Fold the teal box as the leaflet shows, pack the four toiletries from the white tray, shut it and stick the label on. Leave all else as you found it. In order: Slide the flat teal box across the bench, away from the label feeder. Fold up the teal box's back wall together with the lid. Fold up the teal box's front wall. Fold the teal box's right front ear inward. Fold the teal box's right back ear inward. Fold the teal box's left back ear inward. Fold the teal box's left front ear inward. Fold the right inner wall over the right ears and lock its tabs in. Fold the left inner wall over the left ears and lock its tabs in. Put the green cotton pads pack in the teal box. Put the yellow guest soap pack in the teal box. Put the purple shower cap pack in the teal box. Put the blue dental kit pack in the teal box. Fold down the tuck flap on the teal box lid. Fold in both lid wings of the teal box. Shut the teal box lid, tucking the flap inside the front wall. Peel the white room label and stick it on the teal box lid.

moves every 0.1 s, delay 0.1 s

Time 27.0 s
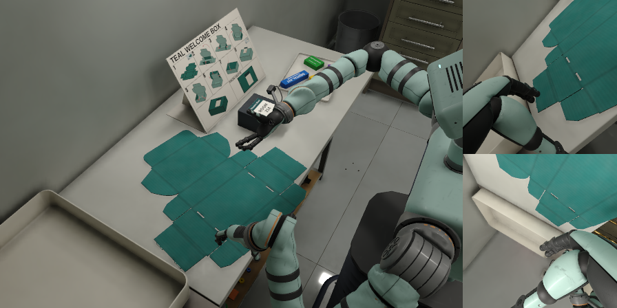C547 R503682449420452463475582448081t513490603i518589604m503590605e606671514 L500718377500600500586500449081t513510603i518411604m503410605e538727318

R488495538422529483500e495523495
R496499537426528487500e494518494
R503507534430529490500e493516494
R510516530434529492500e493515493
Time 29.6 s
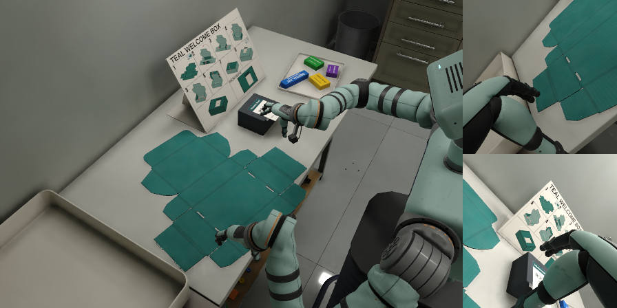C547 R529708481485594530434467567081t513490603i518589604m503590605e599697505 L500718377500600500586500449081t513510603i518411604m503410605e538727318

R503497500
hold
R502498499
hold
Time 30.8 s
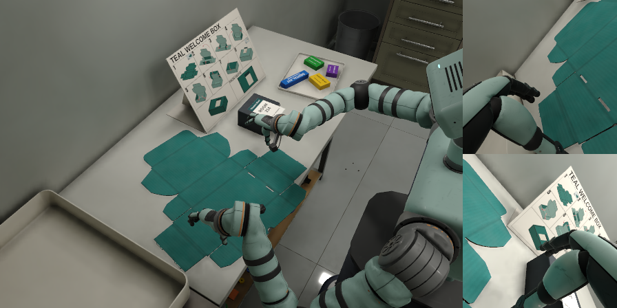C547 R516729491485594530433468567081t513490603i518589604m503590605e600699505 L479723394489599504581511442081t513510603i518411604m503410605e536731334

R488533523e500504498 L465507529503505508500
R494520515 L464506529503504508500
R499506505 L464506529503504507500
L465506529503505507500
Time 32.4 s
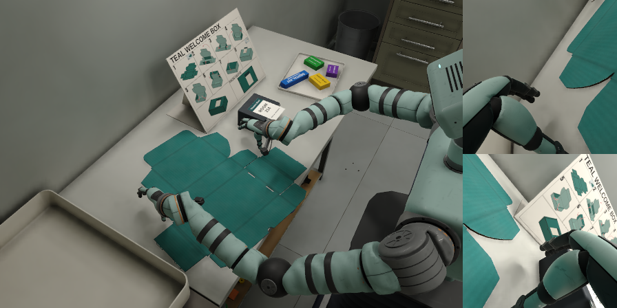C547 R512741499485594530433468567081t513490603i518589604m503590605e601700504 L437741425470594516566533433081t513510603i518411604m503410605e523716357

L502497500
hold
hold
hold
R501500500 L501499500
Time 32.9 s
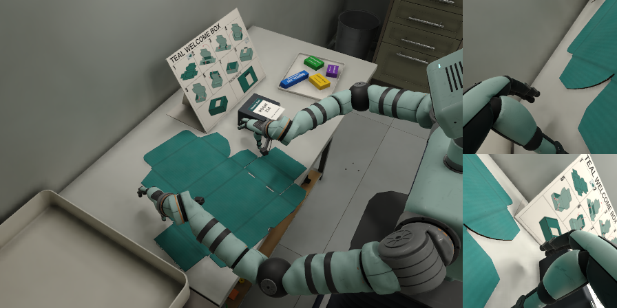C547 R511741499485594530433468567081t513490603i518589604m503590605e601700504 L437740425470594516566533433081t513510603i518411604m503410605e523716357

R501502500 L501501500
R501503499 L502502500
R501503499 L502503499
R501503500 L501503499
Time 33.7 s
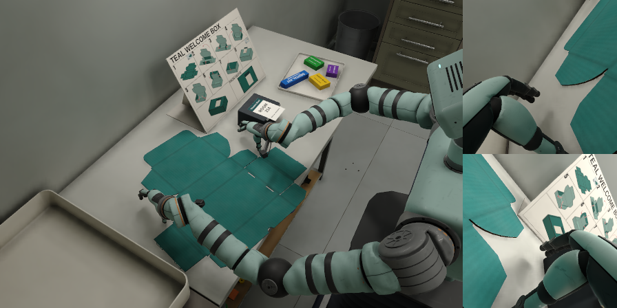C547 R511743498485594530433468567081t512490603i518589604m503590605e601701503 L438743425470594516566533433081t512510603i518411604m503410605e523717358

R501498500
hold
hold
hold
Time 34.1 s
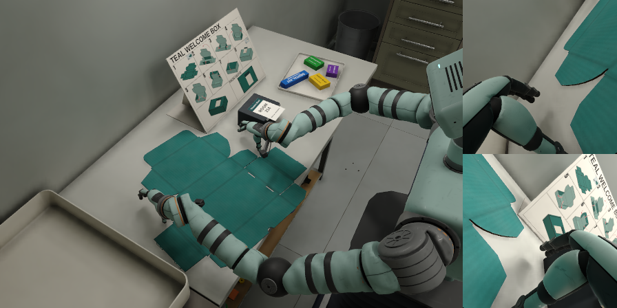C547 R511743499485594530433468567081t513489603i518589604m503590605e601701503 L437744426470594516567533433081t513511603i518411604m503410605e523716358

hold
R500499494 L508498499
R499499489 L514498498
R499499487 L516499494500499500500
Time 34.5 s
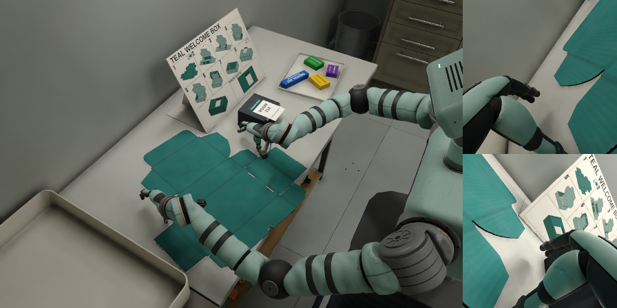C547 R511743497485594530433468567081t512490603i518589604m503590605e600702503 L439743425470594516567533433081t513511603i518411604m503410605e524718357

R499500486501499500500 L516499489500497500500
R500501485501494500500 L515499486500496500500
R502501483500488500500t502499500 L515500484500495500500
R504502482500486501500t503498500 L516500483500495500500
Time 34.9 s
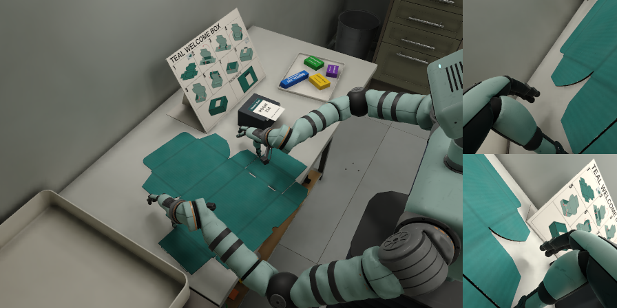C547 R510743491483594530429468562081t510491604i518589604m503590605e599703501 L446743420469594514570533436081t513510603i518411604m503410605e529724352

R504503484500486501500t504497499 L516500483500495500500
R502503489500491500500t505496499e502496504 L515500483500494500500
Rt507494499 L514501483500494500500
Rt508492498 L514501483500495499500t502502500
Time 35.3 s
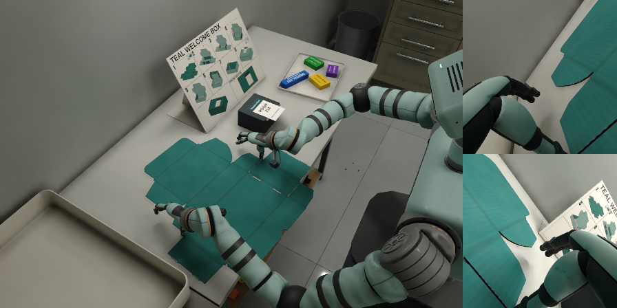C547 R511744485479594527420468550081t508494604i518589604m503590605e601701504 L452743413467594512575533442081t511509604i518411604m503410605e535730347

Rt509492498 L515501483500495499500
Rt509493498 L515501482500495500500t502503499
Rt509494498 L514501483499495501500t502504499
L508501490t502504499
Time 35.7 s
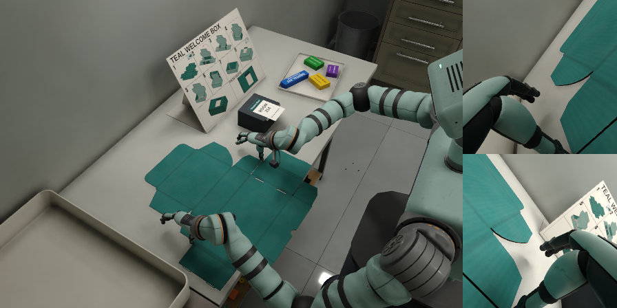C547 R511744486479594526420468550081t511490603i518589604m503590605e601701504 L459744405467594509579532448081t513509604i518411604m503410605e541735342

Rt508496499 L503502497500499500500
hold
Lt501504499
Lt501505498
Rt506498499 B499500500
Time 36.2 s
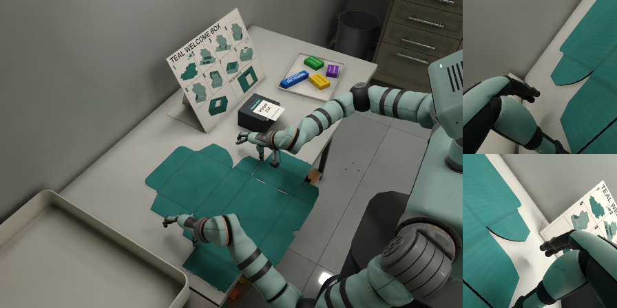C547 R511744486479594526420468550081t514488603i518589604m503590605e601701504 L460744404467594508580532449081t513509604i518411604m503410605e543737342

B497500500
B495500500
Rt507498499 Lt502506498 B493500500
Rt505497499 Lt504506498 B492500500
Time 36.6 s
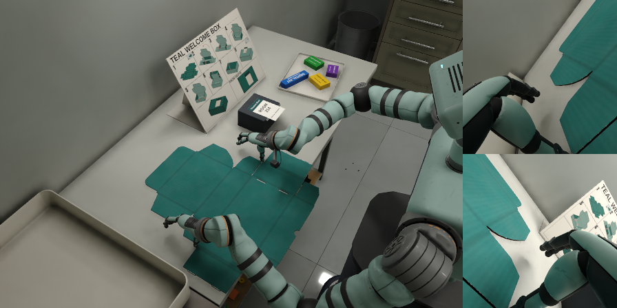C547 R512744485479594526420468550081t514489603i518589604m503590605e602701504 L461744403468594508580532449081t512509603i518411604m503410605e544737341

Lt503506498 B491501500
L500501500 B490501500
Lt502503499 B490500500
Rt504495498 B491500500
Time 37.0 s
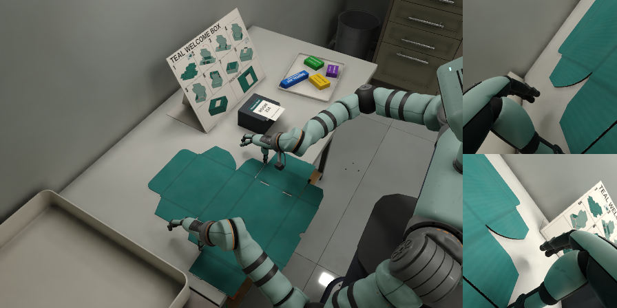C547 R515743483479594526420468550081t515491604i518589604m503590605e605701501 L464744401467594508580532449081t512513602i518411604m503410605e547737339

Rt503494498 B492500500
Lt502501500 B494500500
Lt503500500 B496500500
Lt505500500
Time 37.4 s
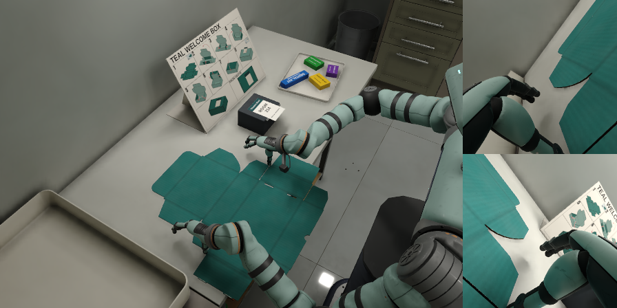C547 R518743481479594526420468551081t516491604i518589604m503590605e608701499 L467744399467594508580532449081t512513602i518411604m503410605e550737337

Rt502494497 Lt506501499
Rt501494497 Lt504501499
Rt502494497 Lt502500500
Rt501494498 Lt500499500
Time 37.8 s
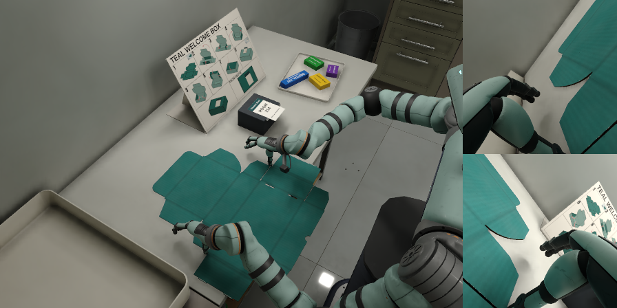C547 R518744481479594526420468551081t515489603i518589604m503590605e609701499 L467744398467594508580532449081t512512602i518411604m503410605e551737336

Rt500495498 Lt503499500
Lt500499500
Lt501498500
Lt504498501
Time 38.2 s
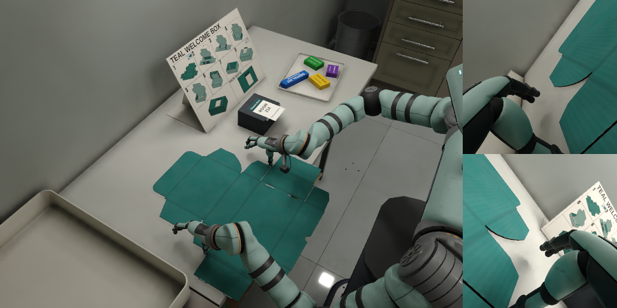C547 R519744480479594526420468551081t515488602i518589604m503590605e609701499 L468744398467594508580532449081t512512602i518411604m503410605e551737336

Rt500496498 Lt503498501
Lt504498501
R500491501499500500500t499497499 L501491501t502490503i500505501m500506500
R498477503496501500500t498497499 L502477502499502501500t501490503i500511501m500511500
R497472504492502502500t500501501 L509473504498506502500i500506501m500511500
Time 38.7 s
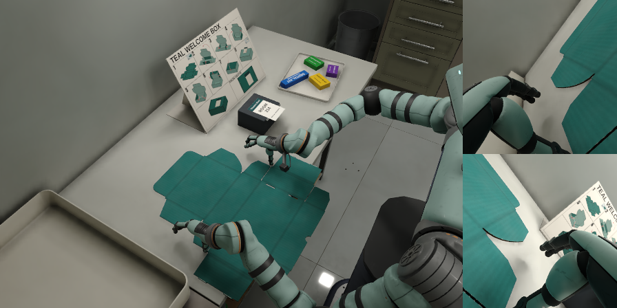C547 R518741481479595525420469551081t514486601i518589604m503590605e609700499 L468742399467594508580532449080t514506604i518414605m503414605e550737337

R498480504487503502500t500503502 L521482504497511504500t499496500i500504500m500505500
R499487505484503502500 L529492504496515505500i500503500m500503500
R500492504483503502500t499502501e506495507 L532497504495517505500t500498500
R500495505483504502500e507496506 L532499504495517504500t500492501i500505501m500504500
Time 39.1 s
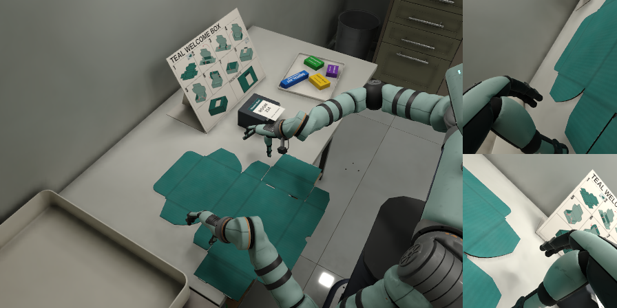C547 R517734482478597506423479560081t513488603i518589604m503590605e610697502 L477735401463592509567533434066t512500605i518422606m503422605e550736333

R499496505482504502500e507499504 L532500505495516504500t500499500i500501500m500501500
R499497505482504503500e507500504 L532500505495516505500t500493500i500503500m500502500
R500498504483504503500e507502504 L532500504495517505500t501487500i500508500m500504500
R500497504483503502500 L532500504495517504500t500502500i500498500m500499500
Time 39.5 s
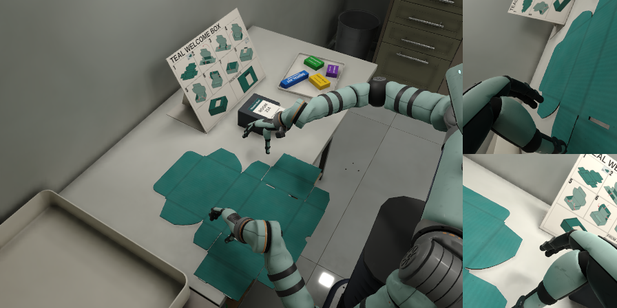C547 R516733483474595481427494569081t513489603i518589604m503590605e613696505 L491735403459590511546531417057t513495605i518425606m504424605e554737325

R500496505483503502500 L532500504495517504500
R500497505482504502500 L532500504495517505500
R500497504482504502500 L532500504495517505500i500498499
R500497504483503502500 L532500504495517504500m500499500
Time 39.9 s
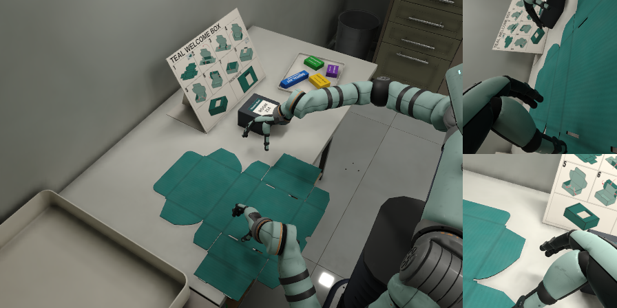C547 R515732485470586458431511572081t513489603i518589604m503590605e617697506 L504736405455588515522527406061t513497605i518423606m504423605e555736318

R500497504483503502500 L532500504495517504500
R500498504483504502500 L531500504495516504500
R499498504483504502500 L531500503495516505500
R500498503482504502500 L531500503494517505500e496496496
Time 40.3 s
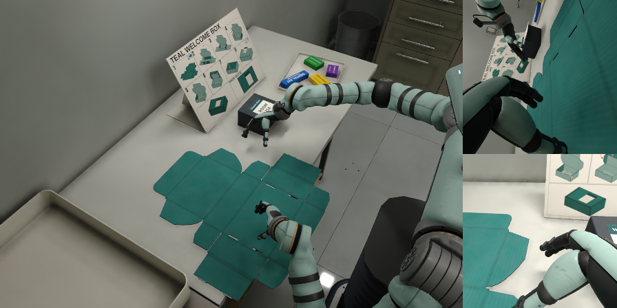C547 R515731486465571439434528570081t513489603i518589604m503590605e619699507 L518736407453586520496520402063t513498605i518423605m503423605e554734313

R500497503482504503500 L532500504494517504500
R500498503483503502500 L532499504495517504500
R500498503483503502500 L531499504495516505500
R499499502483504502500 L529505505496514504500
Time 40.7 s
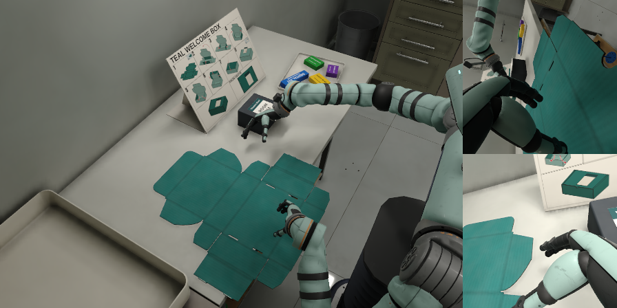C547 R514729487460551424437545564081t513489603i518589604m503590605e621702506 L531736409452584524470510405063t513498605i518423605m503423605e552732311

R499504501483504502500 L525514506497512503500
R498510499486503502500 L518520505498508501500
R497518495492502501500 L510521504499503500500
R497517494 L504519503e514509501
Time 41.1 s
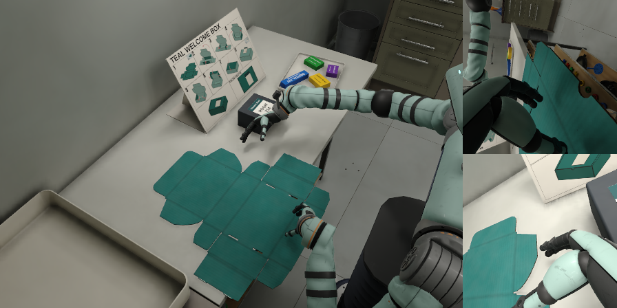C547 R513731487455533417439556556081t513489603i518589604m503590605e622707504 L540742411453584528456505410063t513498605i518423605m503423605e553733312

R499508496 L501514501
R501500498500500500500 L500511500
L500510500
L500507500t502500499
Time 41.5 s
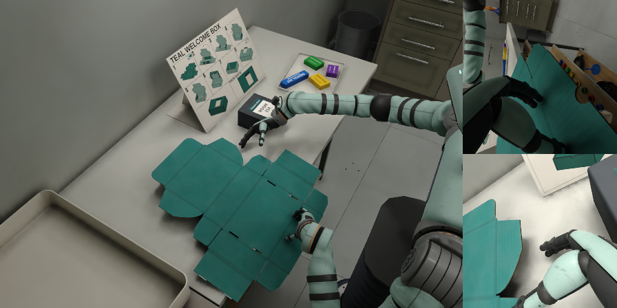C547 R512736486455531416439558554081t513489603i518589604m503590605e621710502 L541750412453584528456505410063t512498605i518423605m503423605e558735312

L500503499
hold
hold
Lt501501500
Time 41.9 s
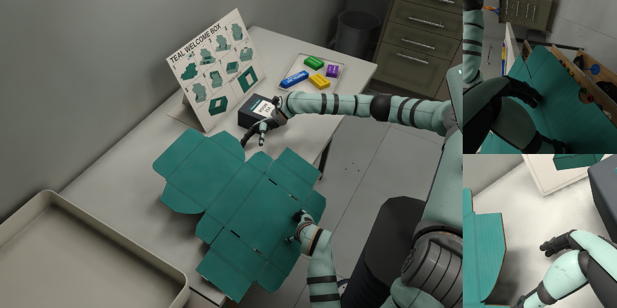C547 R512736486455531416439557555081t513489603i518589604m503590605e621710502 L541751412453584528456505410063t513498604i518422605m503423605e559736311

R501499500
R500499498500500501500 Li500501501
R495499489499500503500
R490500480498500506500
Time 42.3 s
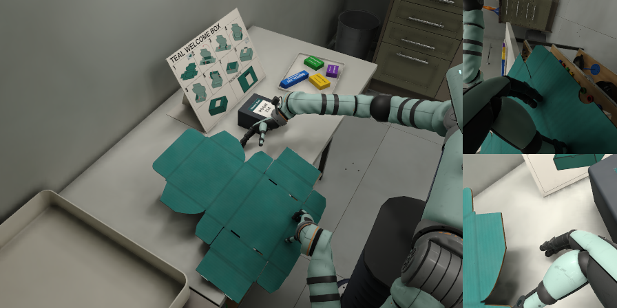C547 R511736485454530416438557554081t513489603i518589604m503590605e621710502 L541751412453584528456505410064t513499604i518422605m503423605e559736311

R488501477497500507500 Lt499500500i500501500
R488501476497500507500
R489501476497500507500
R490500478498500507500 L500498500
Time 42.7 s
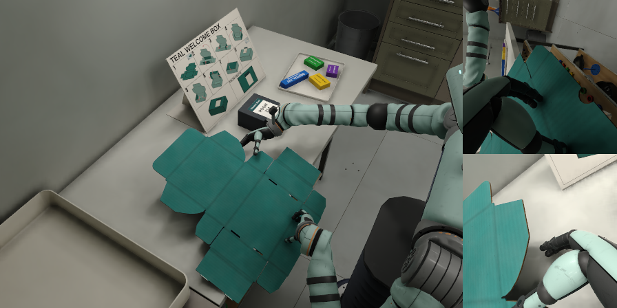C547 R506737475452522415433553552081t513489603i518589604m503590605e618714497 L541751412453584528456505410064t513499604i518422606m503423605e559736311

R494499487 L500490501i500502500
R498499496499501502500 L498483502
L496480505
R501498500500500500500 L493481509i500499500
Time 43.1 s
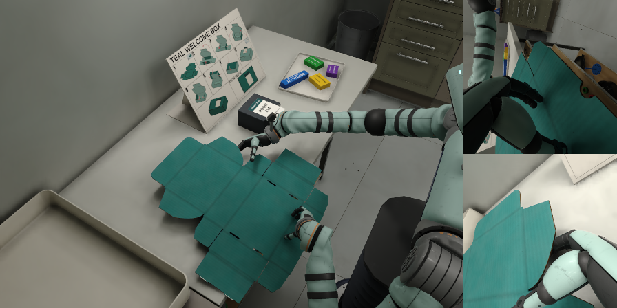C547 R503737470450518415430550551081t513489603i518589604m503590605e616718493 L540747413453584528456505410063t513499604i518424606m503423605e557735313

L485487517e483497522
L478494525e483498528
L477500526e486498527
L480504522
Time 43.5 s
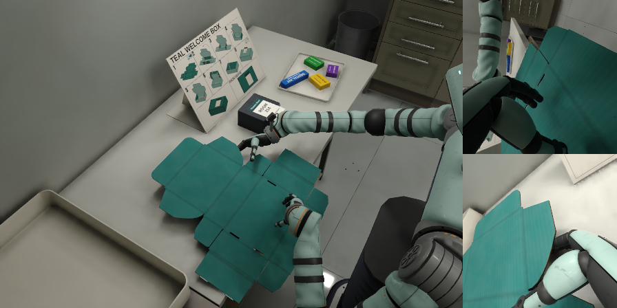C547 R503737471450518415430550551081t513489603i518589604m503590605e616718493 L532743421453584528456505410063t513499604i518423606m503423605e549733321

R502498499 L486510515
L493514507
L497514501
L498515500t502499501
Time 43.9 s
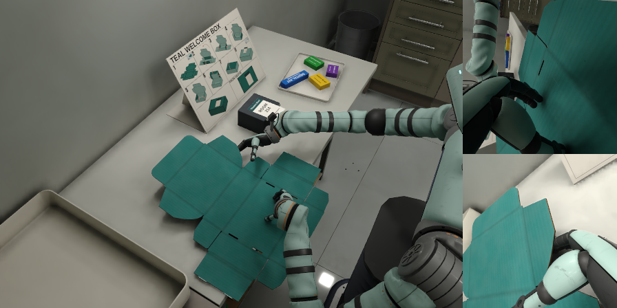C547 R504737470451518415430550551081t513489603i517590604m503590605e616718493 L527746427453584528456505410064t510499604i516423605m503423605e547733327

L497513500t504499501
Lt507499501
L496512501t509499501i505500500
Lt511499501
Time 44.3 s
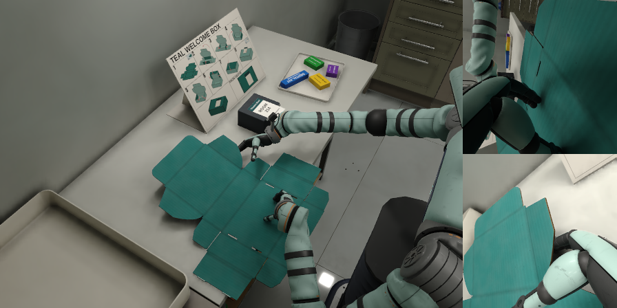C547 R504737470450518415430550551081t513489603i517590604m503590605e616718493 L527747427452583529456506410064t506499604i514422605m503423605e548733327

R500498499500499501500i501499501 Lt512498501
R506492492501495506500 Lt514497502i506501501
R512486485501491511500i501498501 Lt515497501i505501501
R515485482501488512500 Lt516496501i505501501
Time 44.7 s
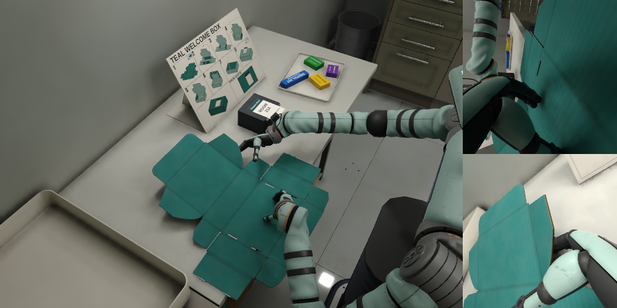C547 R506735468454515413425545548081t513489603i518590604m503590605e617719493 L527747427452583529456506410065t506500604i515423605m503423605e548733327

R516486481501486512500 Lt517496501i505501501
R515488483501485511500i500494502 Lt518495501i506500501
R515491485502484510500 Lt518494501
R516492486503483509500i500493503 Lt519494501i506500501
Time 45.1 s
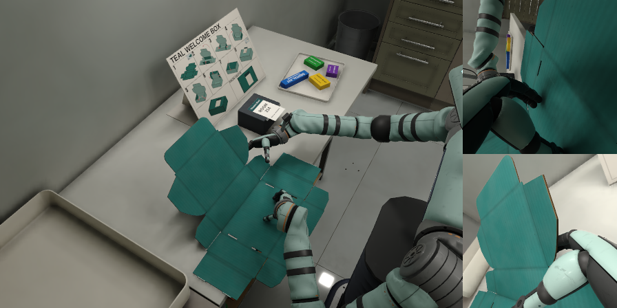C547 R513729462469511405411531533081t513489603i518592603m503590605e621723491 L527747427452583529455506411065t508501604i516423605m503423605e547733327

R516492487504483508500 Lt520493501i507500501
R516493488506484508500i500493503 Lt520493500i507501501
R516495490507485508500i499493502 Lt521493500
R515499492509486509500 Lt514496501i504501501
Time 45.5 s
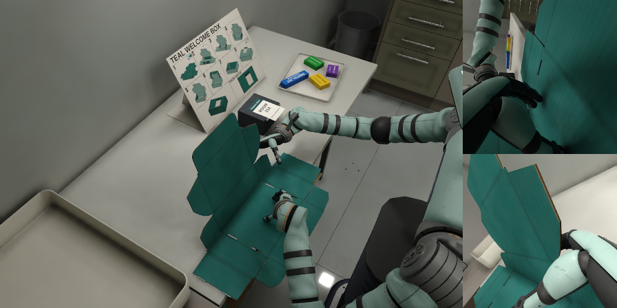C547 R521727457490515402402517513081t513489603i519589604m503590605e621724490 L527747427452583529456506411065t509500604i517422605m503423605e547733327

R513502493511488509500 Lt507493501i501504500m500502500
R511504494512490509500 Lt505489501i501507500m500504500
R510506496513491509500i499501500 L499513500t505487501i501508500
R509507497513492509500i498502499 Lt506489501
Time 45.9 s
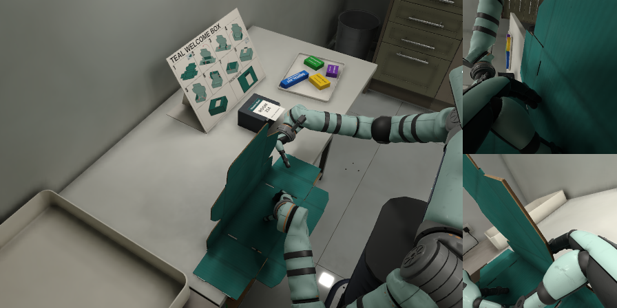C547 R527728454502531405400502498081t513489603i519584606m503590605e621724490 L527747427452583529456506410063t506500604i515422605m503425605e547733327

R509507496513492509500i498503499 Lt507491501i503506501m500499500
R508508496514491508500 Lt507493501i503505501
R507508497514490506500i498501499 Lt508495501i504504501
R507508498514490505500 Li504503501m500499500
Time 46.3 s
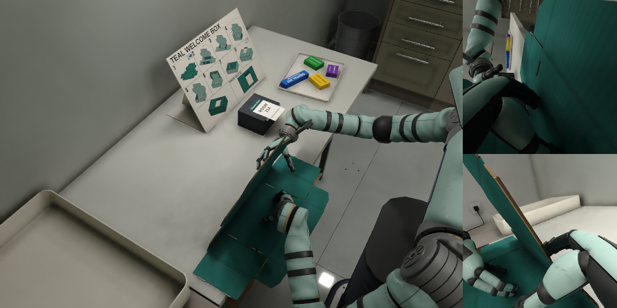C547 R531732453508550414402489485081t513489603i518589604m503590605e622724491 L527747427452583529456506410063t505499604i514422605m503425605e548734327

R507508498513490505500 Lt508496501
R506507498513489503500 Lt508497501i504502501m500498500
R505507497514488501500
R504506497514488499500i499501500
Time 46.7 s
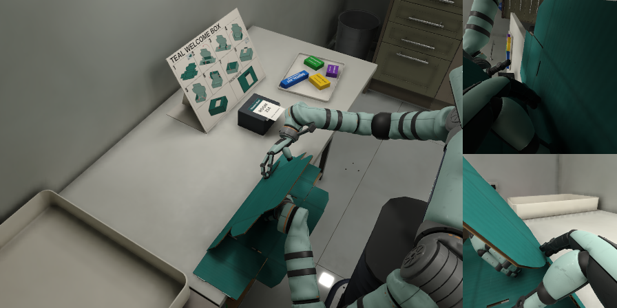C547 R534735452516567428406487467081t513489603i518588605m503590605e621721493 L527747427453583529456506410064t505500603i514422605m503424605e548734327

R503504497512489498500
R501503498508493498500i499502499 Lt508498501
hold
hold
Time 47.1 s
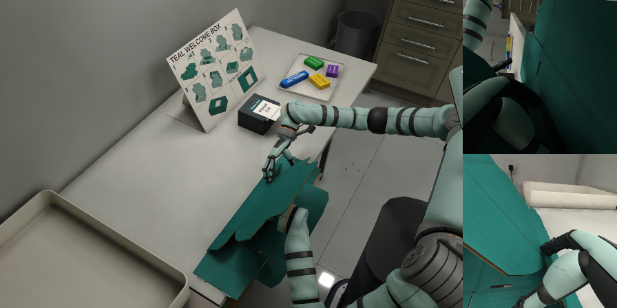C547 R536736452525577441411493455081t513489603i517589604m503591605e616717494 L527747427453583529456506411064t505500603i514422605m503423605e548734327

R500502499500499499500 Li504501501
Rm500498501
hold
Ri500501500
Ri501501499
Rm501497500
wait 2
R500502499m500497501
Ri501501499m500497501
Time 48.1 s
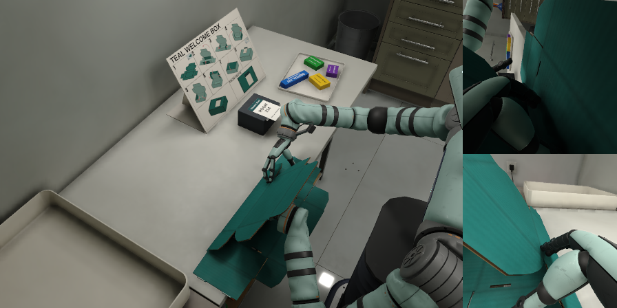C547 R536736452524577441411493454081t513489603i518590604m503590605e616717494 L527747427453583529456507411064t505500603i514422605m503423605e548734327

hold
Ri501501499m500496501
Ri501501499
Ri501501499
Ri501501499
Ri501501499
Ri501502498
Rm500495501
Ri501503498
Ri501503498
Ri501503498
Ri501503498
Ri501504498
Ri501504498
Ri501504498m500494502
Ri501504498
Ri501504497
Ri501504497
Ri500504497
Ri500504497
hold
Ri499500500m500493501
Ri500499501
hold
Ri500499501
hold
Ri500498501
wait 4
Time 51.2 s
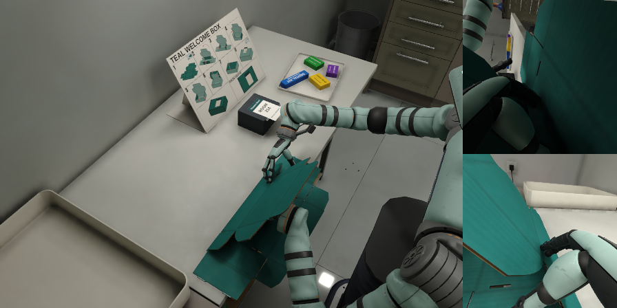C547 R536736452524577441411493454081t513489603i518590604m503590605e616717494 L527747427453583529456507411064t505500603i514422605m503423605e548734327

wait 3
Rm501493501
R500502500499500498500i500498501
R499501501495504499500
R497499502490509500500
R496498504488511499500m500494501
R495496504487511498500
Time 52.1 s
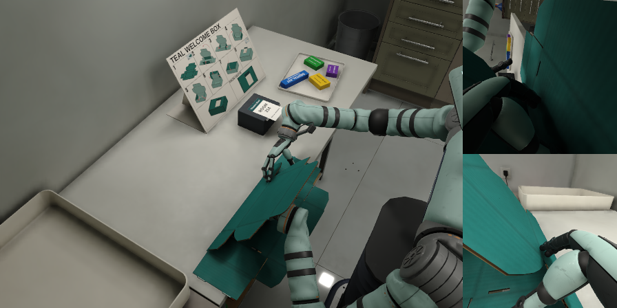C547 R535736452520572434408489461081t513489603i518589604m504588605e618719493 L527747427453583529456506411064t505499603i514422605m503423605e548734327

R494495504487511497500i500501500
R494494504487510496500m499498500
R493494503487509494500m500499500
R493494503487509493500
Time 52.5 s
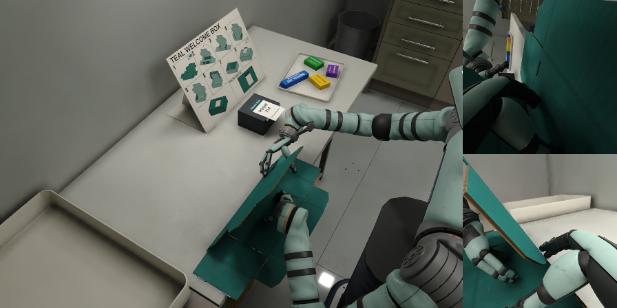C547 R533734453512559420404487477081t513489603i518588605m504586606e622723492 L527747427453583529456506411064t505499603i514422605m503423605e548734327

R492493504487509492500m500501500
R491493504488508492500
R491493504488507491500m500502500
R490493504488507491500m500502500
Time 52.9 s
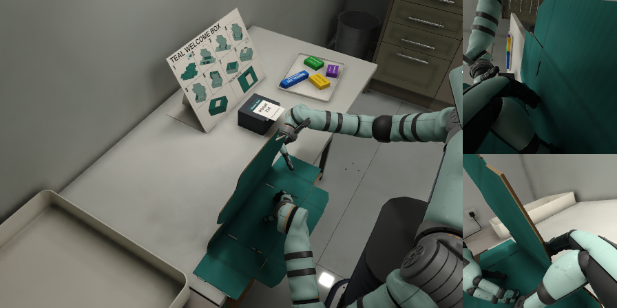C547 R529730454505540408400497493081t513489603i518588605m503587606e622723491 L527747427453583529456506411064t505499603i514422605m503423605e548734327

R489495505488508491500m500503500
R488498506489509491500
R487499506490510492500
R488499506491510493500
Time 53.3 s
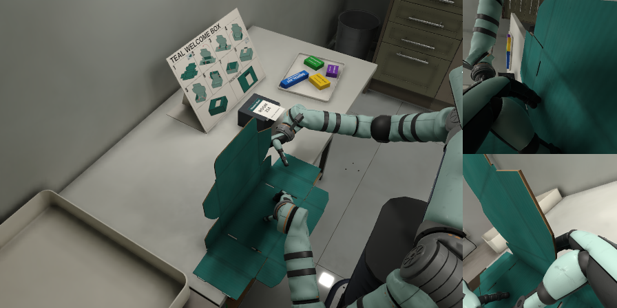C547 R524727456498522403401511504081t513489603i518588605m503589606e621723491 L527747427453583529456506411064t505499603i514422605m503423605e548734327

R492500504494507495500
hold
hold
hold
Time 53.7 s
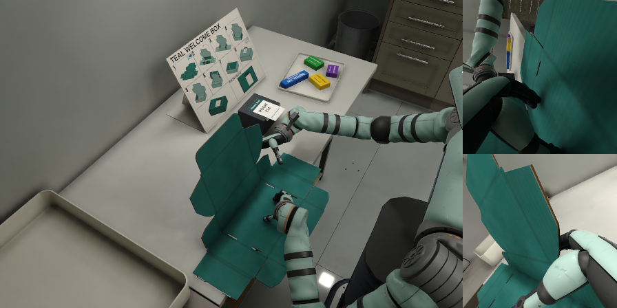C547 R521726457490514402403518513081t513489603i518588605m503590606e621724490 L527747427453583529456506411064t505499603i514422605m503423605e548734327

hold
hold
R498501502
hold
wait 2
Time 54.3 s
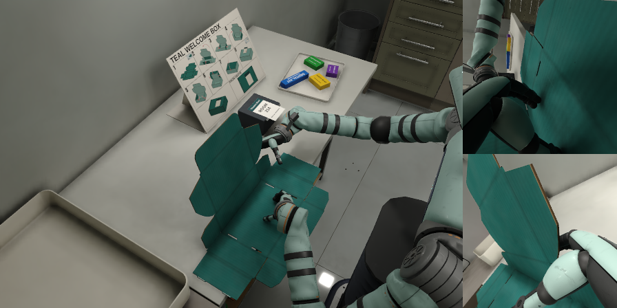C547 R520727457490514402403518513081t513489603i518588605m503590606e620724490 L527747427453583529456507411064t505499603i514422605m503423605e548734327

R512500521500506502500 L497504501i503501500
R525500541500511504500 L497497501497500499500t508500501i503500500m500499500
R531500547500512506500 L494493501496500496500t506502501i502499500m500497500
R533499542500513506500 L491491499495499491500t504502501i501499500
